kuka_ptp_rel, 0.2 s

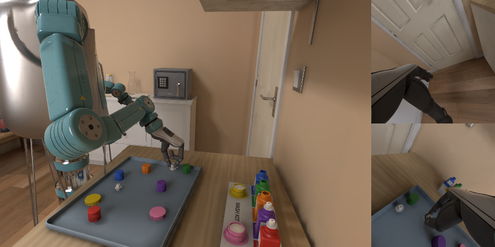R joints 4 40 -42 126 -9 -93 86, 341 -256 65, 1 -1 -100, 81 -58 1, 1, tips 15 34 124, 16 56 125, 6 44 71. L joints -25 51 -4 117 21 -44 35, 335 369 44, 0 0 -100, -100 0 0, 96, tips 15 12 123, 21 -106 124, 4 -106 125. Torso joints 383. Base. Camera 111 -915 419, 37 89 -28, 93 -38 2

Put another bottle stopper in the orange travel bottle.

R: PTP_REL {A1 0.48, A2 5.92, A3 6.49, A4 0.13, A5 7.88, A6 3.41, A7 -2.42}
R: GRIP(0.0)
R: SET_middle({middle_x 0.0, middle_y 0.1, middle_z -2.7})
L: PTP_REL {A1 -0.08, A2 0.05, A3 0.06, A4 -0.02, A5 0.06, A6 0.10, A7 0.00}
